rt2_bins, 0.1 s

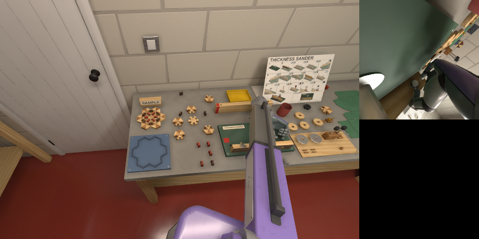R 636 -167 51, -93 -33 -17, 37 -85 -38, 14, tips 17 25 104, 17 71 105, 6 36 87, -8 31 78, -18 32 70. Base. Camera 27 196 831, 57 20 -80, 33 -94 0

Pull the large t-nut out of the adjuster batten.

0 134 120 132 115 112 129 216 128 128 128 128 128 128 128 128 128 128 128 128 128 128 128 128 128 128
